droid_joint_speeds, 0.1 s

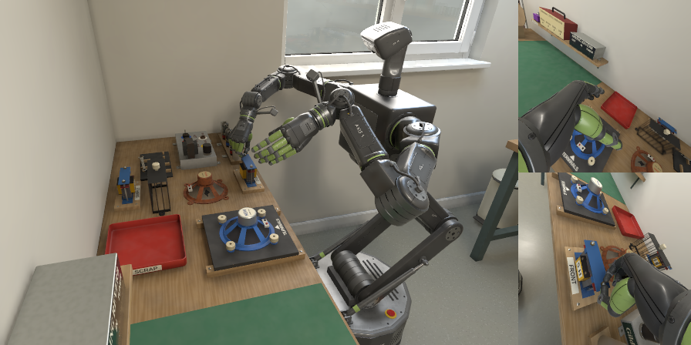R joints 101 65 -105 112 95 -47 -5, 463 -213 88, 0 0 -100, 64 77 0, 0, tips 17 36 106, 19 56 108, 7 44 66, -10 42 59, -22 40 54. L joints 82 48 -50 131 43 -103 133, 499 173 322, 66 -51 -56, -61 -79 1, 96, tips 15 12 123, 21 -106 124, 4 -106 125, -13 -107 122, -28 -104 102. Torso joints 316. Base. Camera 751 971 698, -25 -84 -49, -96 28 2

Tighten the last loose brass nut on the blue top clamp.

[0.05, -0.02, -0.06, 0.49, -1.44, -0.34, 2.41, 1.00, 0.000, 0.010, -0.005, 0.000, 0.000, 0.000, 0.000, 0.000, 0.000, 0.000, 0.000, 0.000, 0.000, 0.000, 0.000, 0.00, 0.00, 0.00, 0.00, 0.00, 0.00, 0.00, 0.00, 0.000, 0.000, 0.000, 0.000, 0.000, 0.000, 0.000, 0.000, 0.000, 0.000, 0.000, 0.000, 0.000, 0.000, 0.000, 0.000, 0.000, 0.000, 0.00]
